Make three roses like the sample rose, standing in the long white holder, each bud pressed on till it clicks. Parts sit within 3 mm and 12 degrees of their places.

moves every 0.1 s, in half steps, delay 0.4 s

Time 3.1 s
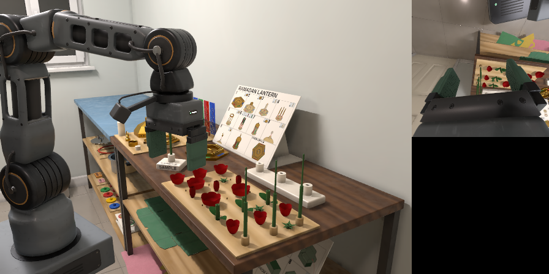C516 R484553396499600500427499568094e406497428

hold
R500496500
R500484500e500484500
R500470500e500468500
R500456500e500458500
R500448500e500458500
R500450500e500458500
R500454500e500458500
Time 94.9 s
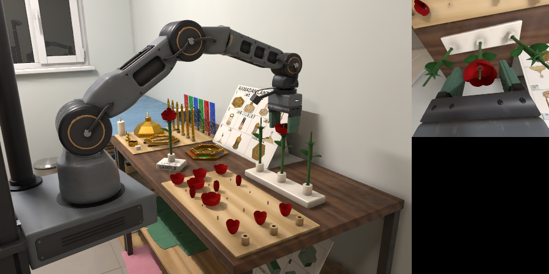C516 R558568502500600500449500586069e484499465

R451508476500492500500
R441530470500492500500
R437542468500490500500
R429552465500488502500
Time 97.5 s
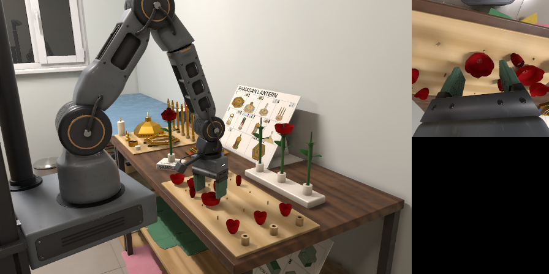C516 R499607473500600500425500566069e467480456

R500516500
hold
hold
R500500500498500500484
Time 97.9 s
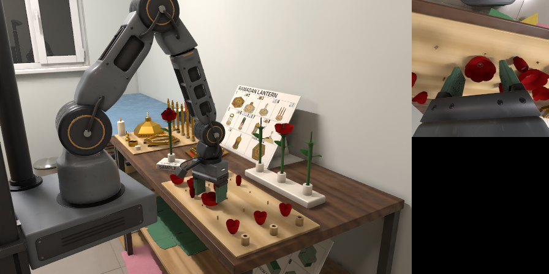C516 R499611473500600500425499566069e471483458

hold
R500500500500500500500
hold
hold
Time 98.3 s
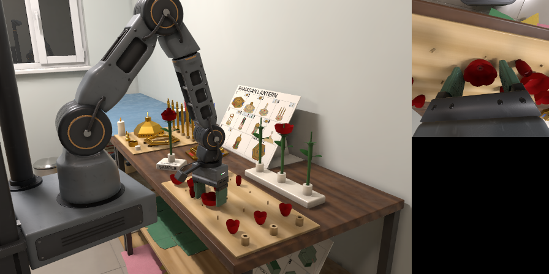C516 R499613472500600500425500566069e471484458

hold
hold
hold
R500488500500500500496
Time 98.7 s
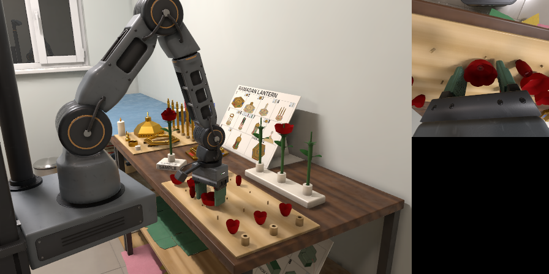C516 R499613472500600500425500566057e471484458

R502476502
R510468512500502500500
R521462525500504500500
R534452541500508500500
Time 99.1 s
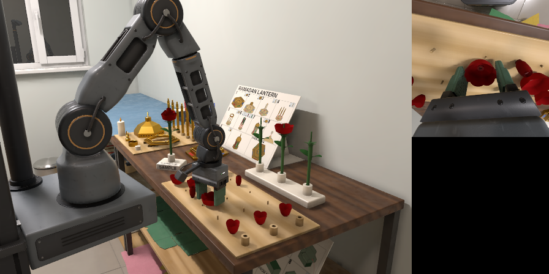C516 R499612472500600500425500566056e471483458

R544440554500510500500
R550434560500510500500
R552432562500510500500
R552432562500512500500
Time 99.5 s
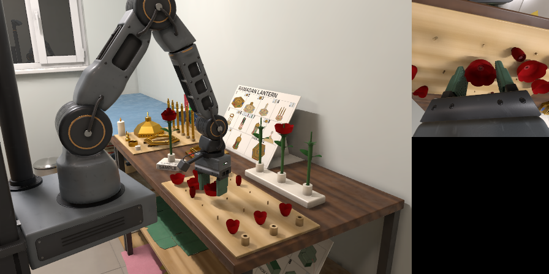C516 R504604477500600500427500569056e466480457

R552430562500512500500
R552430564502512500500
R554432564502512500500
R554432562500510500500
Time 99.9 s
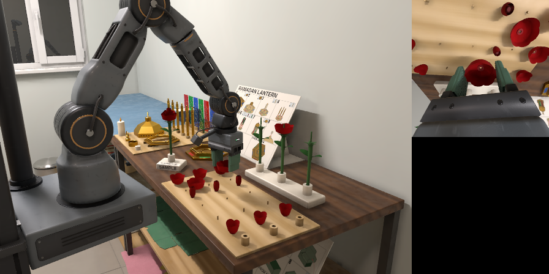C516 R514589490500600499433500574056e464479459

R552432562500510500500
R552432562500512498500
R550434560500512498500
R544444554502510500500
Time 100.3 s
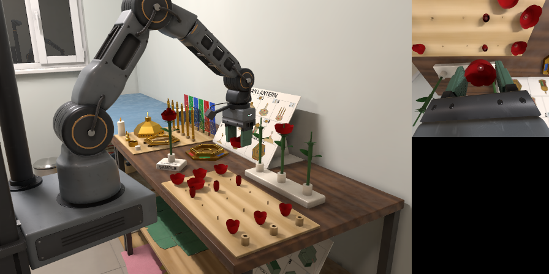C516 R526575504500600500440500580056e466482462

R536456545502510500500
R536470543500508500500
R536484543500506500500
R529500533
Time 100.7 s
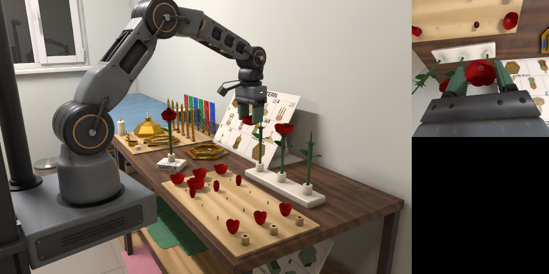C516 R536561516500600500446500584056e470488468

R515510519
R506508506
hold
hold
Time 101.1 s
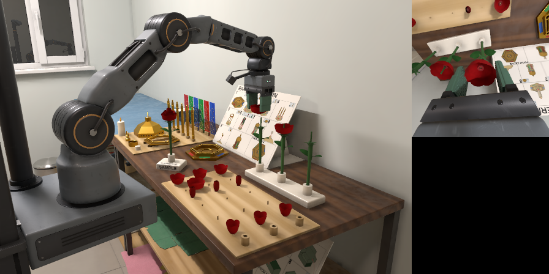C516 R543557525500600500450500587056e476496474

hold
R502508500
R502516500
R502522498
R500522498
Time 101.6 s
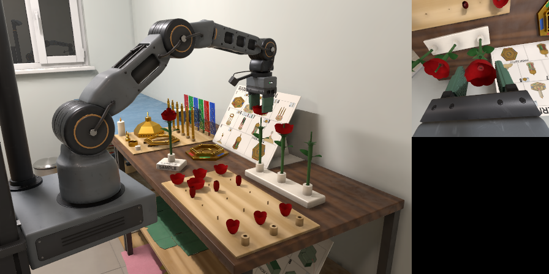C516 R544558526500600500450500587056e477498474

R500528500
R500532502
R500530502
R500524500
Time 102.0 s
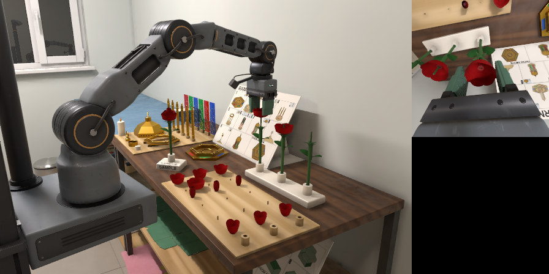C516 R544562525500600500450500587056e478499475

R500514498
hold
hold
hold
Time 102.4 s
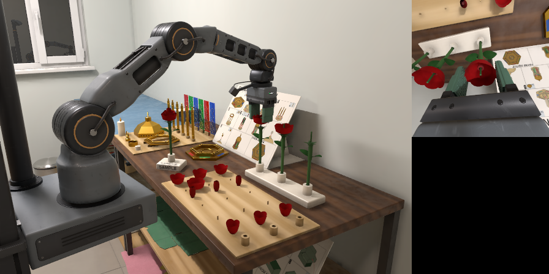C516 R544568526500600500450500587056e478500475

R500502500500500500513
hold
hold
hold
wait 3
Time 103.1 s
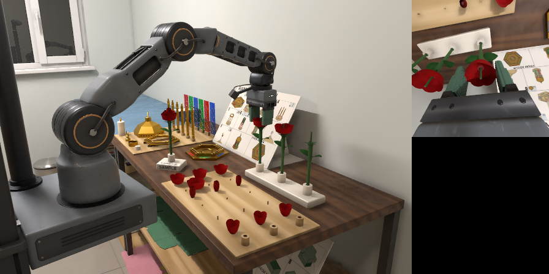C516 R544569525500600500450500587056e478500475

hold
R490504496500508500500
R478512491500516500500
R461522484500524500500
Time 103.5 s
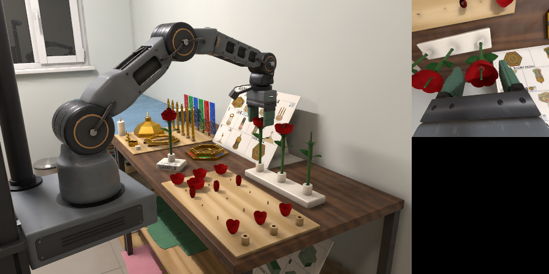C516 R544569525500600500450500587069e478500475

R449530478500532500500
R441534474500536500500
R441534472500538500500
R441534474500538500500
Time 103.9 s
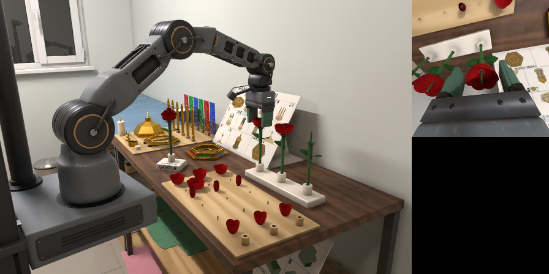C516 R541571524500600500457500590069e476496474

R441534476500538500500
R441534476500536502500
R443534474500536502500
R443534474500536500500
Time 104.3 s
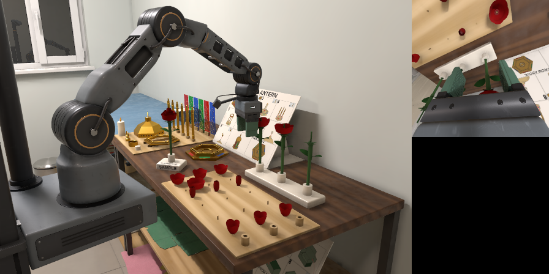C516 R529578519500600500482500598069e469488471

R441534474500538500500
R439534474500538500500
R441536474500536500500
R443534474502536500500
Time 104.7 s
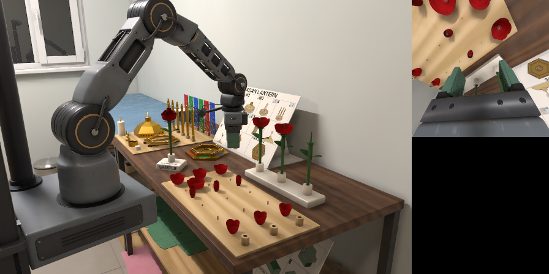C516 R516585513500600500510500600069e464484469

R441534474502536502500
R445532476500536502500
R451530478500534500500
R465520485500528500500
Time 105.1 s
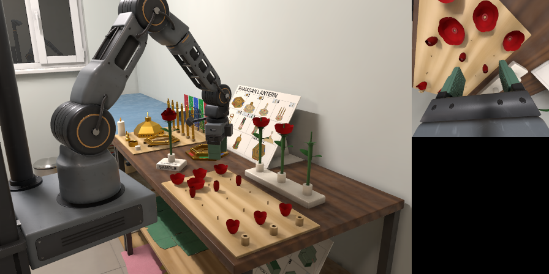C516 R504593508501600500536500593069e460481467

R478514491500524502500
R482518493500516502500
R478528491
R482532491
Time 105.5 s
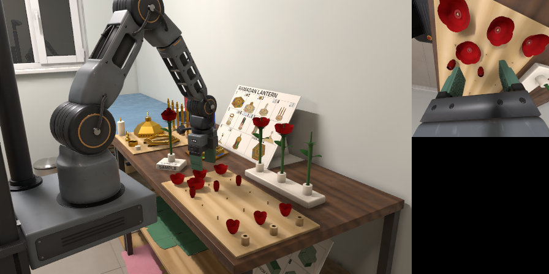C516 R492599503500600500559500581069e458480468

R492530496
R498518498
hold
hold
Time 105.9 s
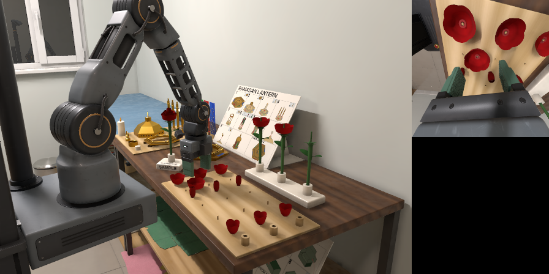C516 R488604501500600500566500575069e459481470

hold
R502512500
R502524500
R502528500
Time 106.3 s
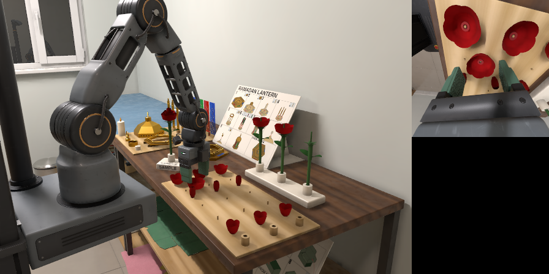C516 R488607501500600500566500575069e460483471

R500526500
R500516500
hold
hold
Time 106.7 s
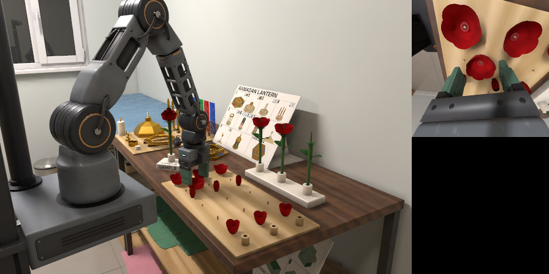C516 R488610501500600500566500575069e462485473

R500500500500500498484
R500500500
R500500500500500500500
hold
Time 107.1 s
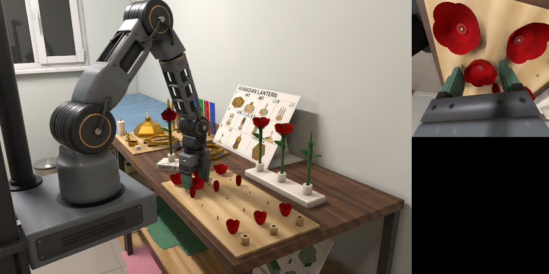C516 R488613501500600500566500575069e463486474

hold
hold
hold
R500500500500500500496
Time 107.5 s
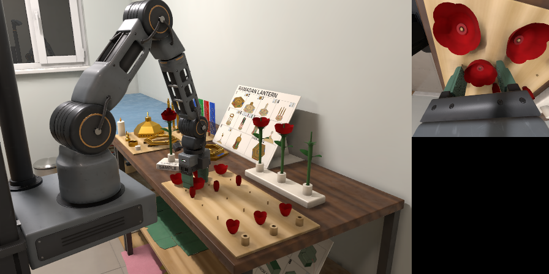C516 R488613501500600500566500575058e463486474

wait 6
R500486500
R502472498
R510458496
R518454495
R522464495500494500500
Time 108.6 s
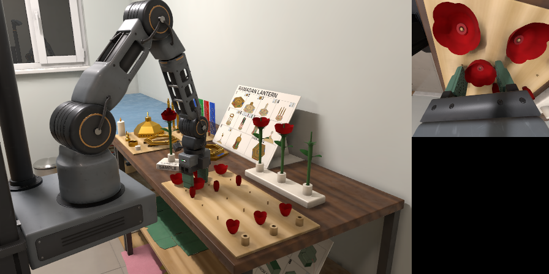C516 R488612501500600500566500575056e462486474

R522476493500486500500
R536474491500480500500
R553462488498476500500
R569450481498472500500
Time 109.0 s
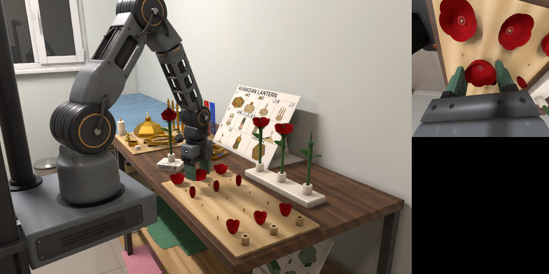C516 R491604500500600500565500576056e460481468

R581442477500468500500
R587438475500466500500
R589438475498464498500
R589438477498464498500
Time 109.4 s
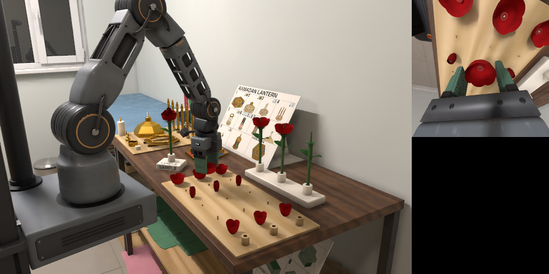C516 R501596497500600500551500586056e461479464

R589438477498464500500
R589438477500464500500
R587440477500466500500
R575446479500470498500
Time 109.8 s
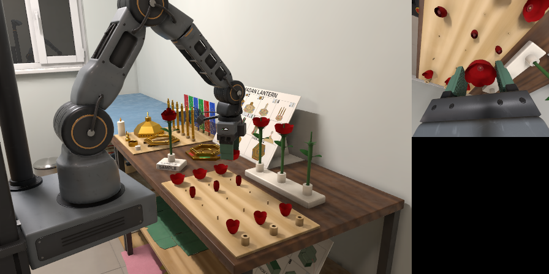C516 R520583492500600500527500596056e464479458

R563456482498472498500
R549466488498470500500
R538476492500470500500
R536480491500472500500
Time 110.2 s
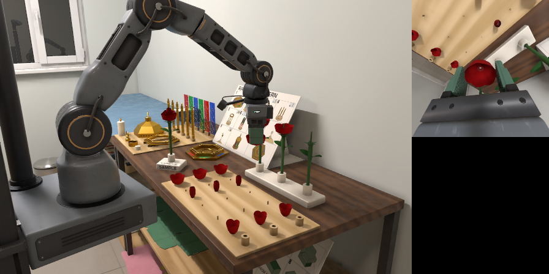C516 R538570487500600500502500600056e469482456

R540478490500476500500
R561474484500478500500
R581472479500480500500
R589478475500482498500
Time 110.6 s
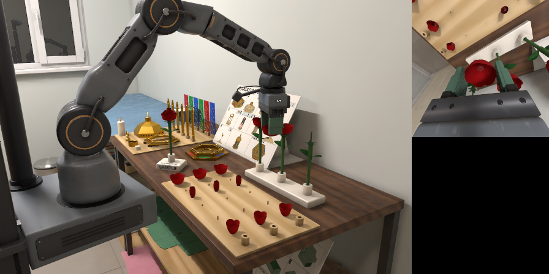C516 R547564485500600500481500598056e474484455

R583488477500484498500
R563494484500486498500
R540498490500490500500
R518500495
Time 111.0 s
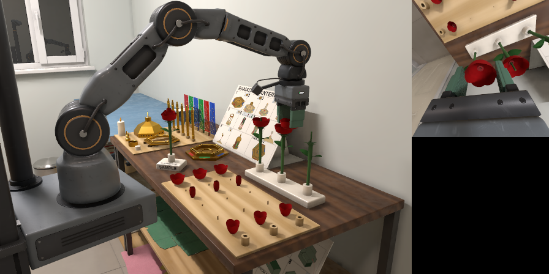C516 R563559481500600500466500594056e483493455

hold
hold
R500508502
R500516502
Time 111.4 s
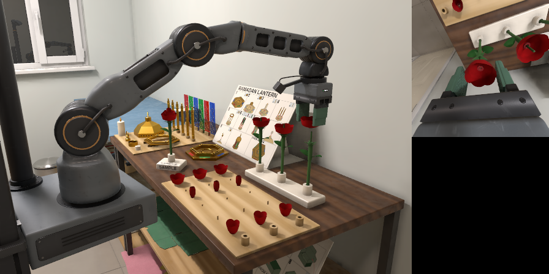C516 R572558478500600500459500591056e491503455

R500522500
R500524500
R500528500
R500532500
R500530500
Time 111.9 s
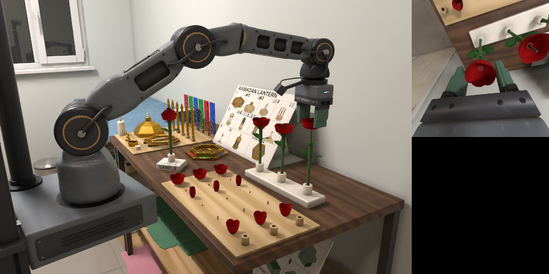C516 R572560479500600500459500591056e491503455

R500524500
R500514500
hold
hold
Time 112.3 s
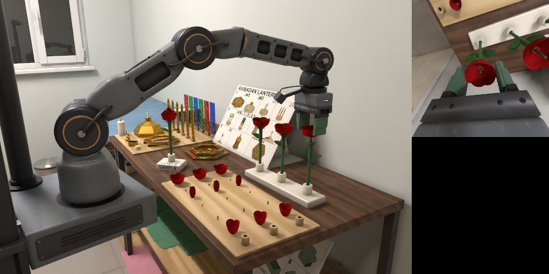C516 R572566479500600500459500591056e492504455

R500500500500498500513
hold
hold
hold
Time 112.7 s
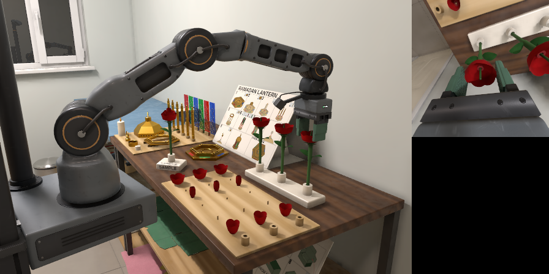C516 R572569479500600500459500591056e492504455

hold
hold
hold
hold
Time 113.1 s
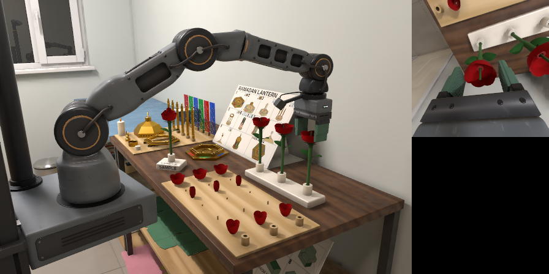C516 R572569479500600500459500591069e492504455

R500488500
R496474500
R482458501
R464452505500500500493
R435464511
R413486521500498500500
R406506536
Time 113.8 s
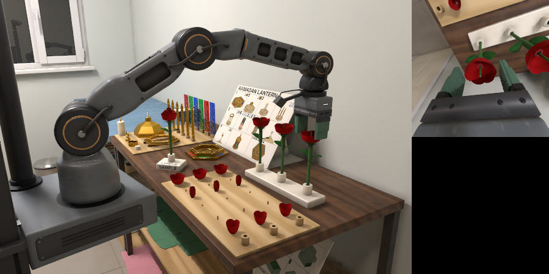C516 R571565479500600500459500591069e490501455

R412520551500498500500
R421532563500496502500
R429536571
R433538575500498502500
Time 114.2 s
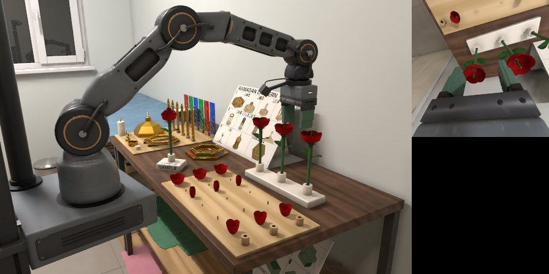C516 R557559482501600500458500591062e477487455

R433538575500498500500
R431538575500496500500
R433538575
R433540577
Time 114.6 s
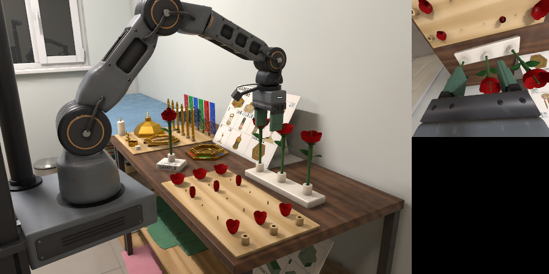C516 R541566496500600500456500590062e470484460

R433540575502496500500
R435544572
R439554568500496500500
R452572556
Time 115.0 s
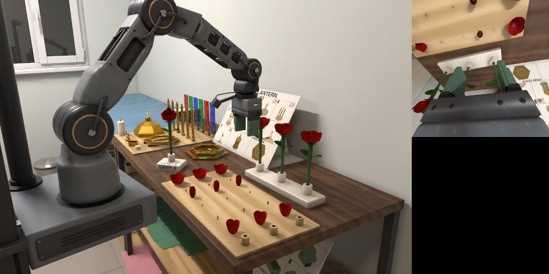C516 R526574512500600499455501589062e466484467

R466586541
R481592521
R494584508
R500562502
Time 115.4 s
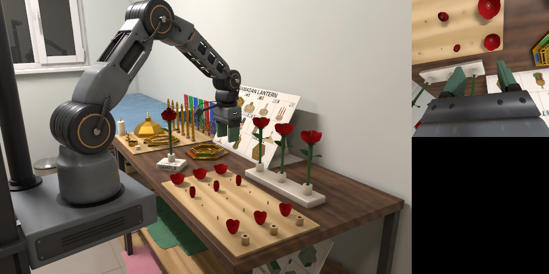C516 R513585527501600499452501588062e464489477

R500538500
R500518500
hold
hold
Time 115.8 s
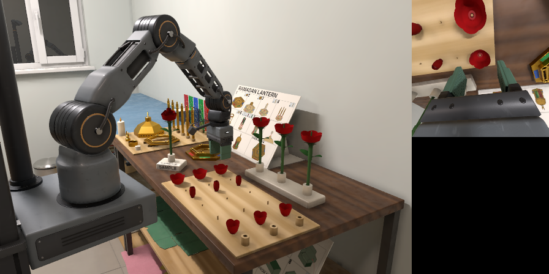C516 R509603531501600499452501588062e468497483

hold
hold
R502508498
R502516496500500502500
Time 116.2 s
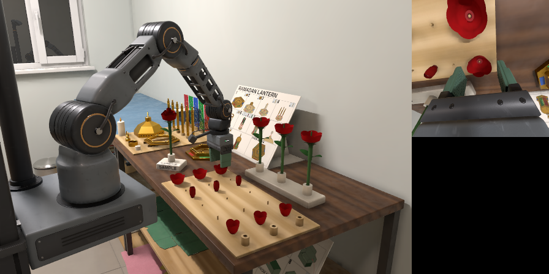C516 R509607531501600500452501588062e469498484

R502522498
R502520500
R500512500
hold
hold
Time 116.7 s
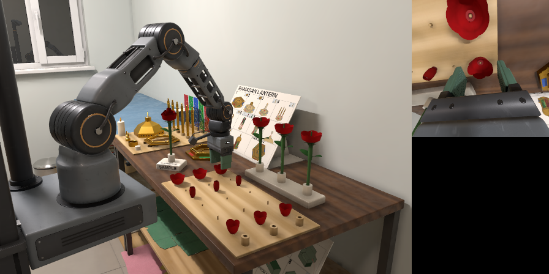C516 R510609530500600500452500588062e470500485

R500500500502500500483
hold
R500500500500500500500
R500500500
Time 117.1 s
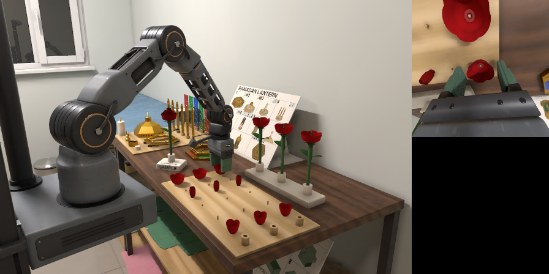C516 R510611530500600500452500588062e470501485

hold
hold
hold
hold
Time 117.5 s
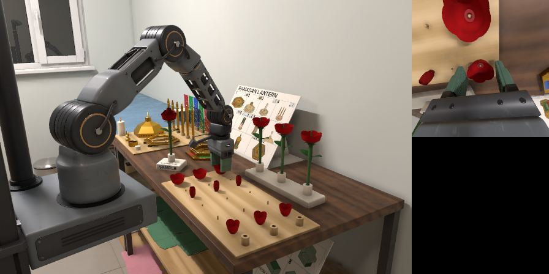C516 R510611530500600500452500588051e470501485

R500490500500500500495
R500474500
R502450498
R506430498
R514412497
